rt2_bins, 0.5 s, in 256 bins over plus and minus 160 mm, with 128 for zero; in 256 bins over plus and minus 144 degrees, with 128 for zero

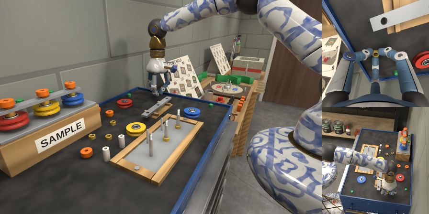R 624 -81 27, 1 0 -100, 70 72 0, 14, tips 0 -14 146, 14 8 146, -12 7 147. Base. Camera 234 569 295, 45 -79 -41, -87 -50 1

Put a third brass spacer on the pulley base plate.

0 87 201 146 128 128 131 255 128 128 128 129 128 129 128 128 128 128 128 128
